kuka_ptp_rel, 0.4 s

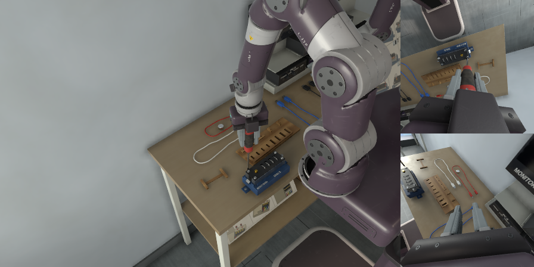R joints 27 9 56 106 99 46 -11, 409 -191 218, 52 53 -67, 84 -45 29, 26. L joints 0 5 35 122 -1 16 152, 319 191 220, 1 0 -100, 46 89 1, 30. Torso joints 814. Base. Camera -156 618 940, 60 -34 -73, -59 -80 -11

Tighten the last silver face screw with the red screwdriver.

L: PTP_REL {A1 0.19, A2 0.82, A3 0.71, A4 -0.38, A5 -0.01, A6 -1.07, A7 2.56}
L: GRIP(0.3)
